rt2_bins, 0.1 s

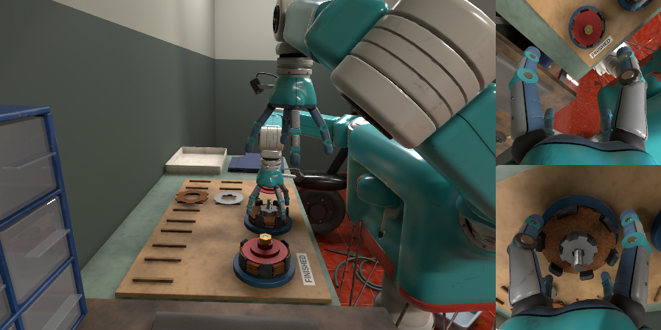R 358 -190 830, 0 1 -100, 88 48 0, 123, tips 0 -69 124, 77 0 121, 0 68 124, -76 0 121. L 353 103 1092, 0 0 -100, 0 -100 0, 126, tips 0 73 123, 73 0 123, 0 -73 123, -73 0 123. Base. Camera 430 621 1223, -1 -95 -31, -100 0 2

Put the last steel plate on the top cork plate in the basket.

0 133 122 138 128 128 126 2 128 128 128 130 128 127 128 128 128 127 128 127 128 128 128 128 128 128 0 128 128 128 128 128 128 128 128 128 128 128 128 128 128 128
